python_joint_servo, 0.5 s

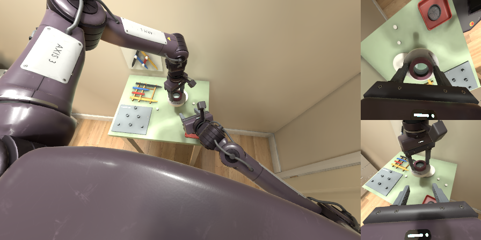R joints 19 28 -67 113 5 -47 -145, 444 89 197, 63 52 -58, 64 -77 0, 60. L joints 97 21 -133 74 -52 17 -149, 561 186 145, 0 0 -100, -90 43 0, 67. Torso joints 866. Camera 117 20 758, 45 15 -88, 31 -95 0
right.servo_j([0.336, 0.496, -1.173, 1.972, 0.082, -0.823, -2.531])
right.gripper.move(0.060)
left.servo_j([1.697, 0.371, -2.323, 1.291, -0.910, 0.289, -2.605])
left.gripper.move(0.067)
torso.move(0.866)

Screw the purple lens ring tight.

right.servo_j([0.335, 0.495, -1.175, 1.970, 0.085, -0.820, -2.532])
left.servo_j([1.557, 0.449, -2.055, 1.236, -1.099, 0.136, -1.684])
